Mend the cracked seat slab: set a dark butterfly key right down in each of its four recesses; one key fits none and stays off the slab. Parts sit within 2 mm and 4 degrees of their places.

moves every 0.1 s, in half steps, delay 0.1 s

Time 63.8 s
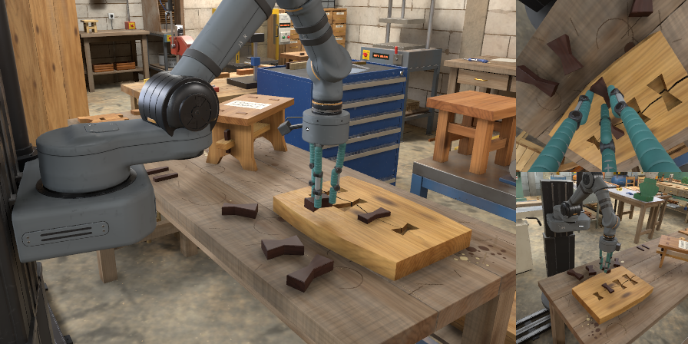C520 R543611498500600500445500584034e511494473

R610500467
R612500467
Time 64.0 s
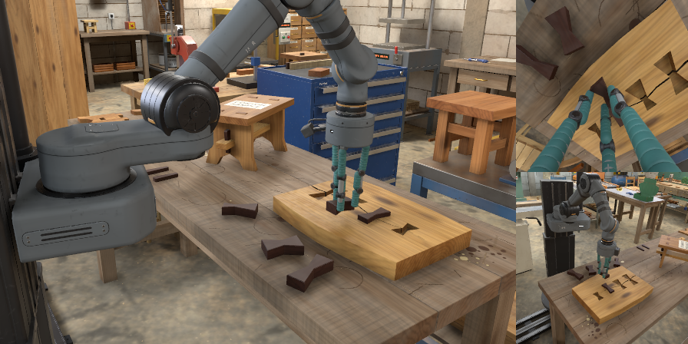C520 R555611494500600500445500583034e518498470

R611502468
R606504469
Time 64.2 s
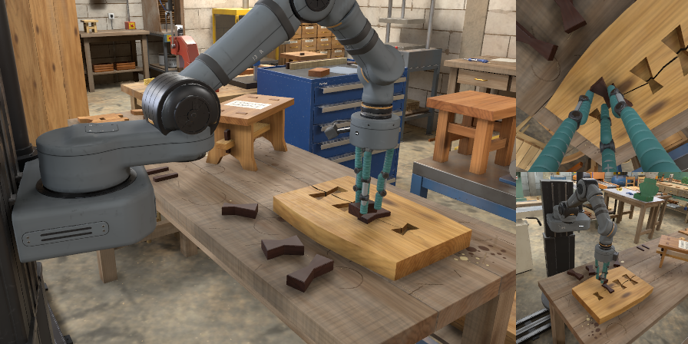C520 R567611490499600500444499583034e525504467

R597508470
R570510481
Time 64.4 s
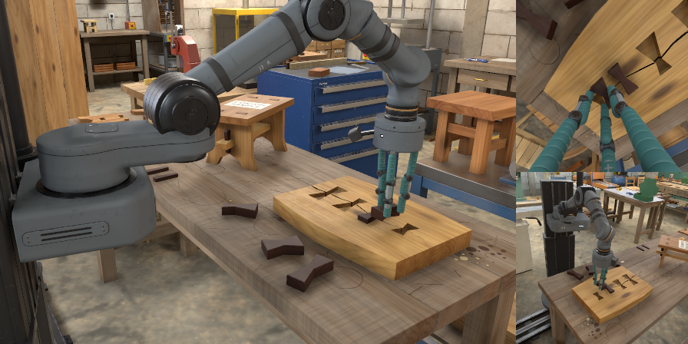C520 R579611486499600500445499583034e531512465

R540510490
R517504500
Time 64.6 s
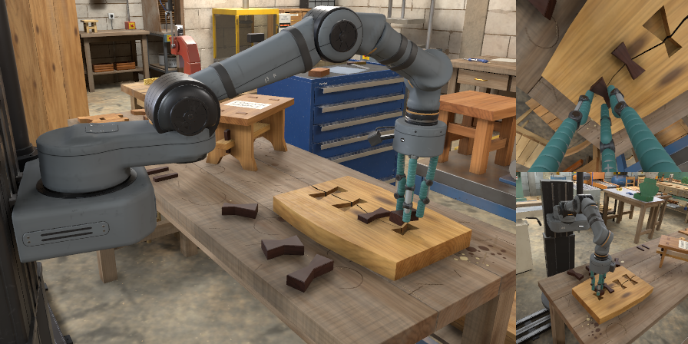C520 R587613484499600500445499583034e535520463

R506500501
hold
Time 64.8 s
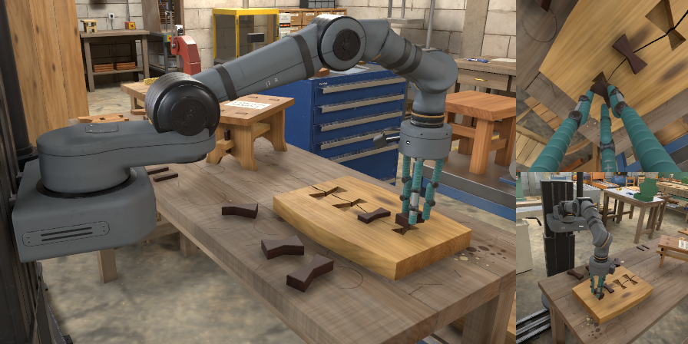C520 R589613483500600500445500583034e536522463

hold
hold
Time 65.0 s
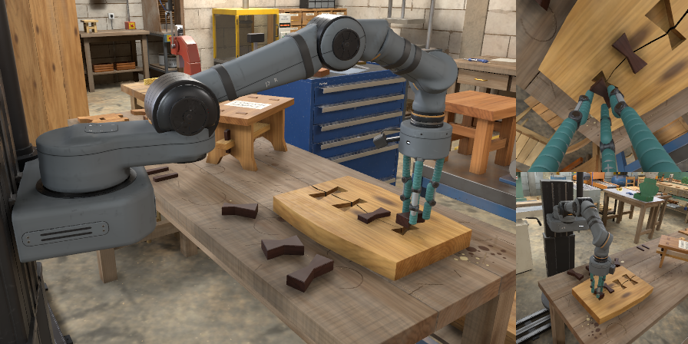C520 R589613483501600500445500583034e536522463

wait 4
R498502501
R496506501
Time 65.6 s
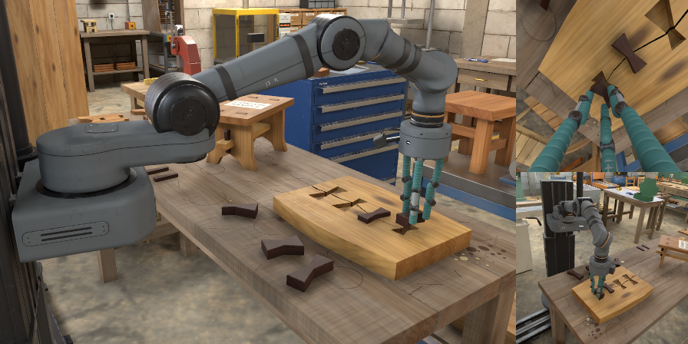C520 R589613484501600500445500583034e536522463

R493508500
R493508500
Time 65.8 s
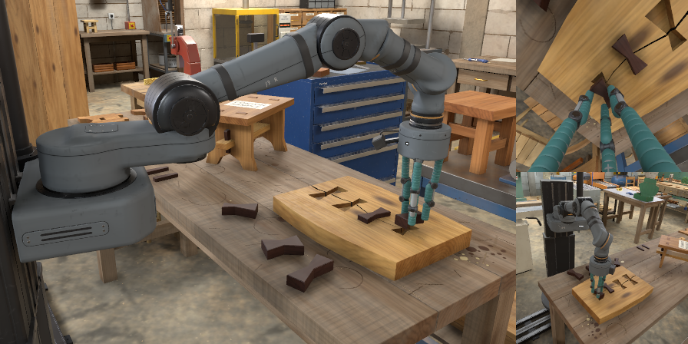C520 R588614484500600500445500583034e536521463

R493510500500500497500
R496510501
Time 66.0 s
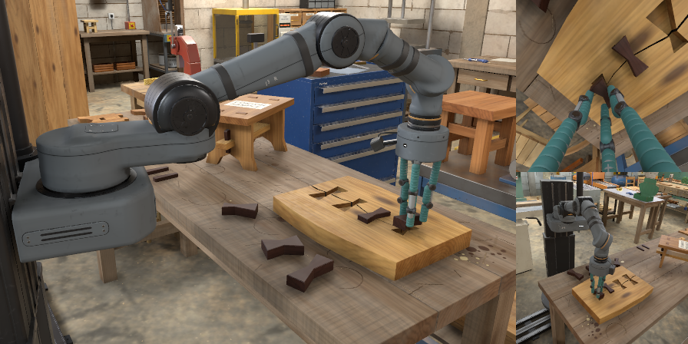C520 R588615484501600500445500583034e536521463

R496508501
R497510500
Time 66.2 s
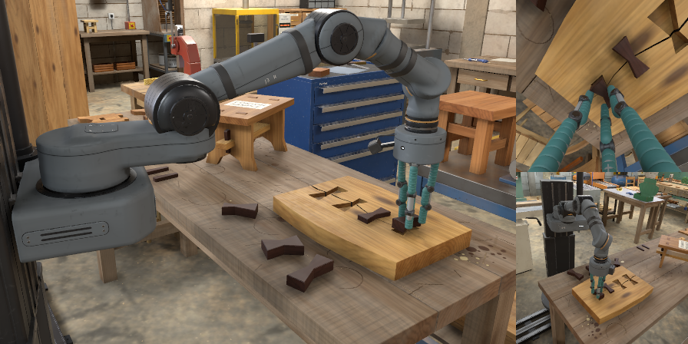C520 R587616484502600501445501583034e535519463

R498512501
R500512500
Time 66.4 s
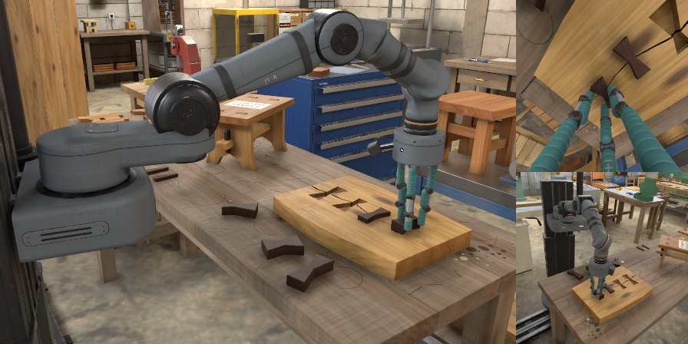C520 R587617484502600500445501583034e535520463

R500510500
R500510500
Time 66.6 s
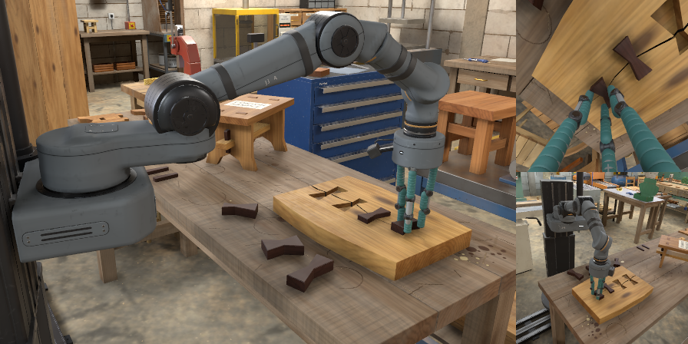C520 R587619484502600500444501583034e536520463

R500510500
R500510500
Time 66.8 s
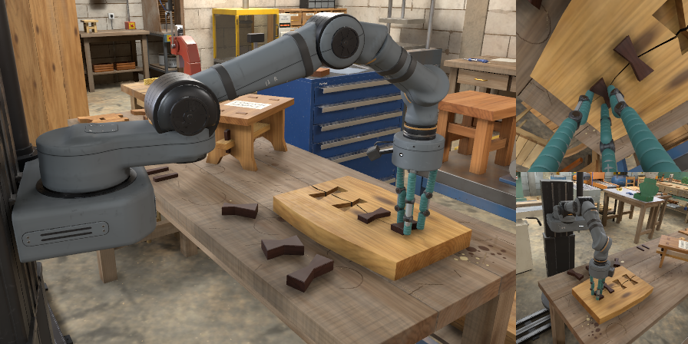C520 R587620484502600500444501583034e536521463

R500508500
hold
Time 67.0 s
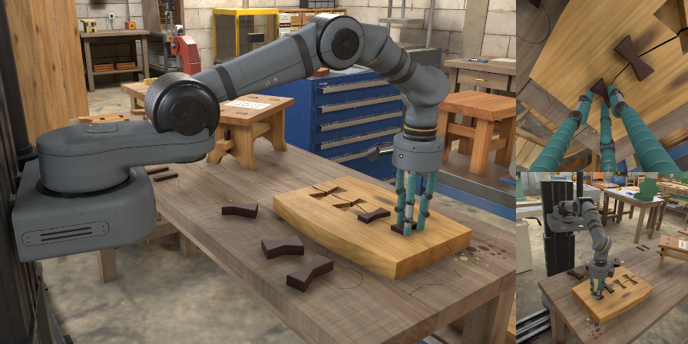C520 R587620484502600501444500583034e536521463

hold
R500504500500500500512
R500502500
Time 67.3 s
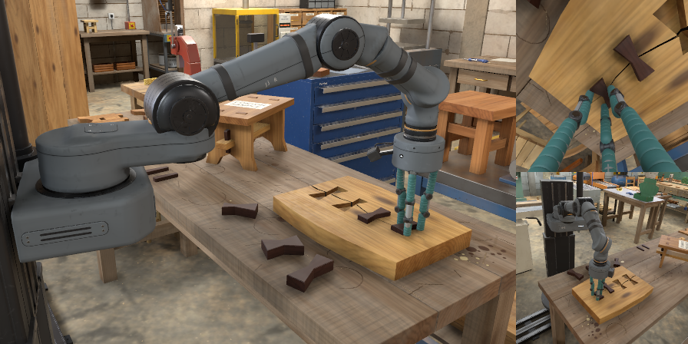C520 R587620484502600501445500583034e536522463

hold
hold
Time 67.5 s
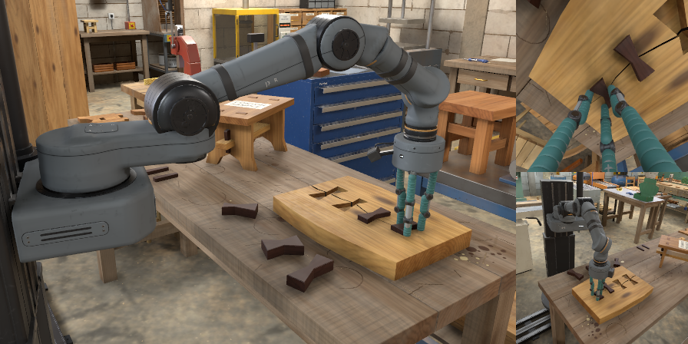C520 R587620484501600501445500583038e536522463

hold
hold
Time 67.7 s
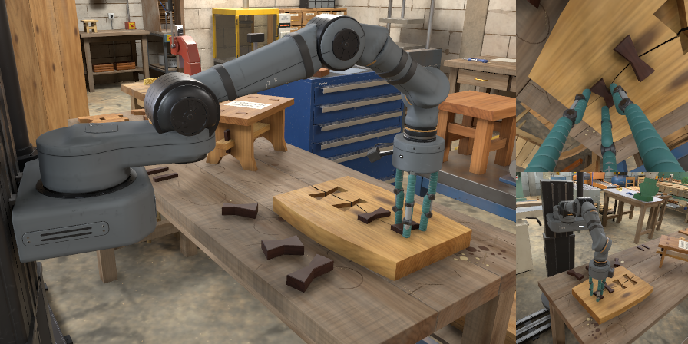C520 R587620484501600501445500583046e536522463

R500486500500500500506
R495472496500500500513
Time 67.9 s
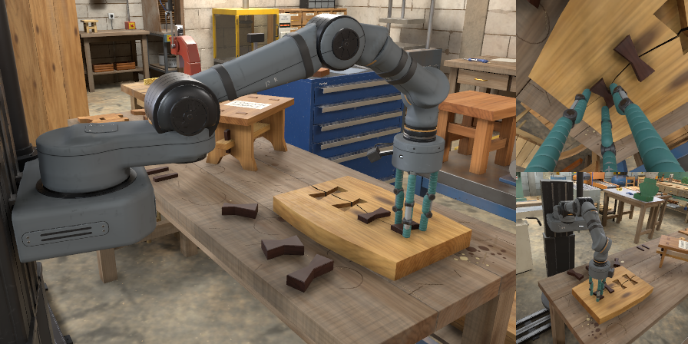C520 R587620484502600501445500583046e536522463

R471466484500496500500
R446470470500492500500
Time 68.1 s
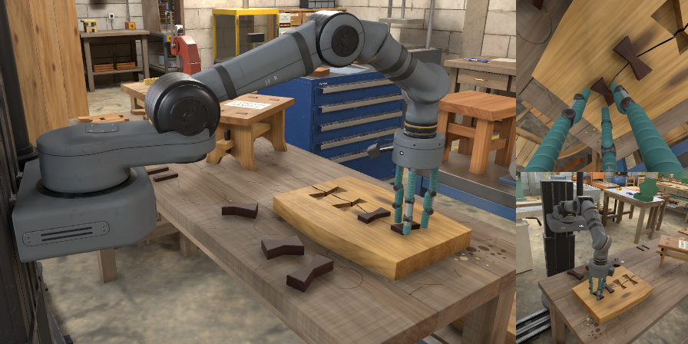C520 R587618483502600501445500583053e535519463

R420482455498488501500
R401494444500484503500
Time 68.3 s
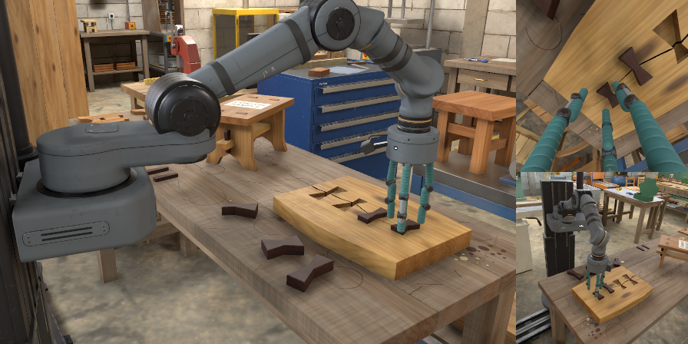C520 R581614480502600501442500581059e532511461

R391500439500484503500
R388500439500484503500
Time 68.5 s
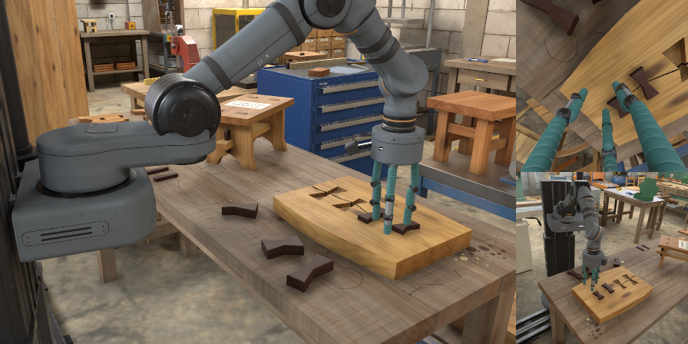C520 R571613475502600501437501578059e527502457

R388500439498484504500
R392504441498484504500
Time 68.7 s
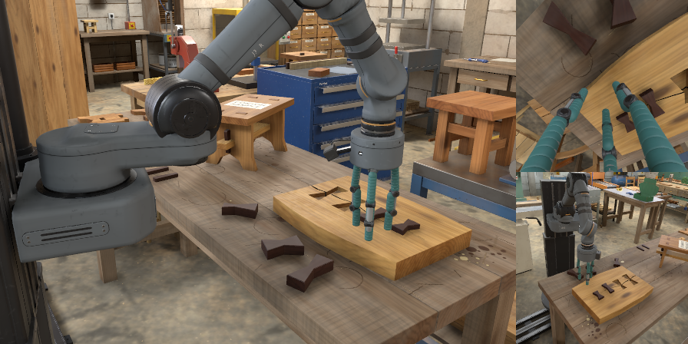C520 R559613468503600501433501574059e521495453

R396514443498484504500
R406524447498486504500
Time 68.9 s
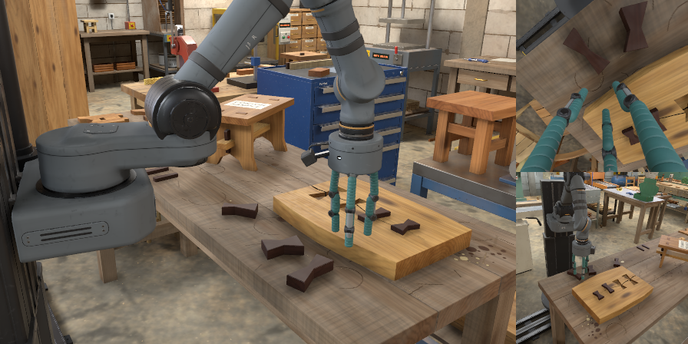C520 R548614461503600501428501570059e517490449

R433528463500490503500
R462526478500494503500
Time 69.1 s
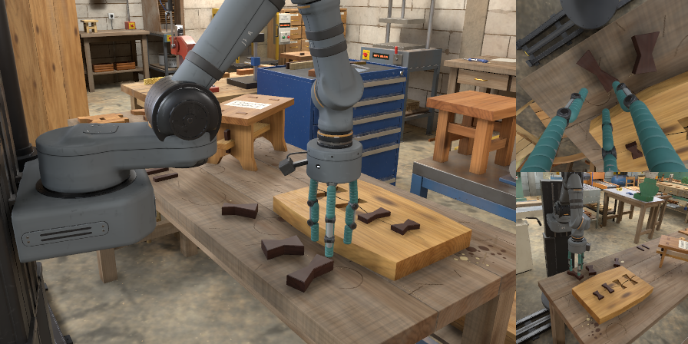C520 R538616455502600501425501566059e515488447

R483516490
hold
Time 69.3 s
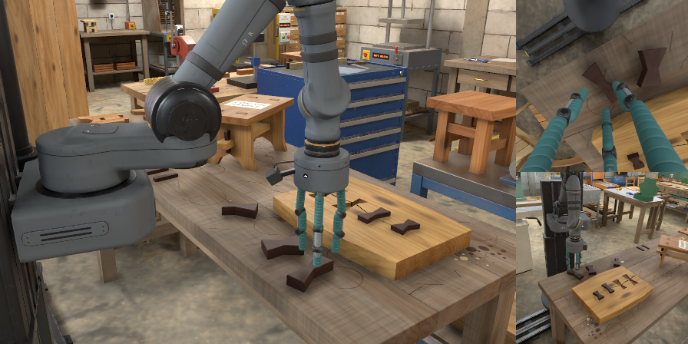C520 R533619453502600501423501564059e516488446

hold
hold
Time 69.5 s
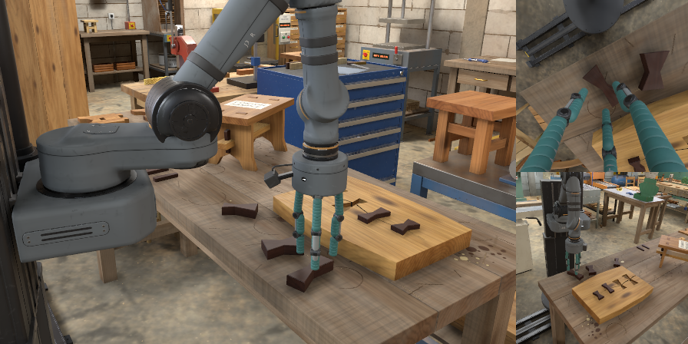C520 R533619452501600501423501564059e516489446

hold
hold
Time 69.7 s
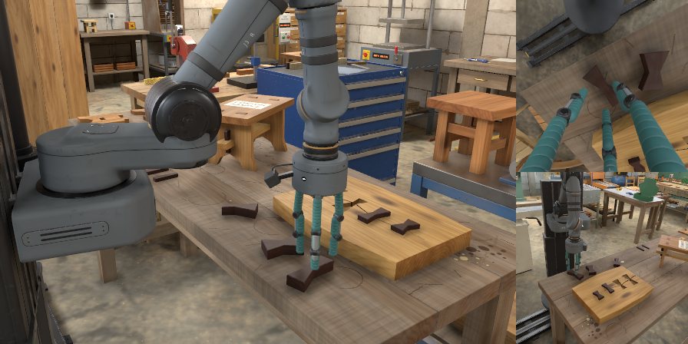C520 R533619452501600501423501564059e516489446

hold
R500524500
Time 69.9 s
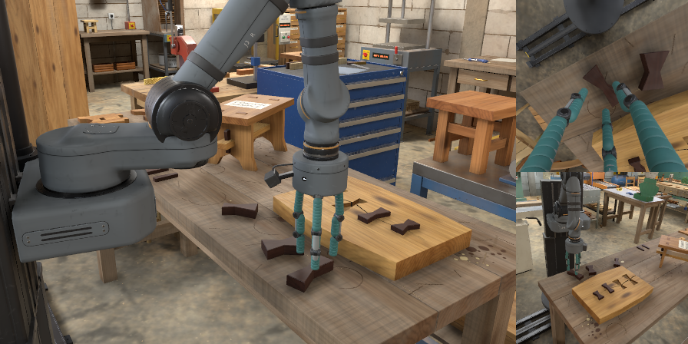C520 R533619452501600500423500564059e516489446

R501544502500500500492
R501540502
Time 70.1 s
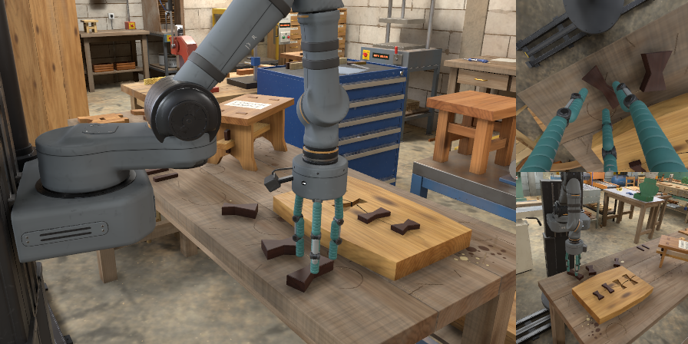C520 R532623452501600500423500564059e518490447

R500526500500500500465e518522501
R500512500e509512496
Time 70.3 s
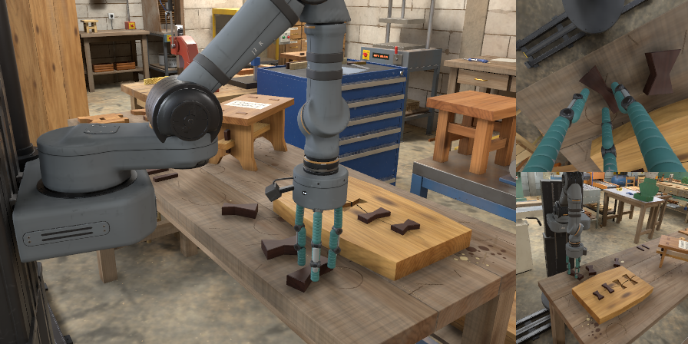C520 R533627453501600500423500564049e522494448

R500504500e501504494
Re499502496
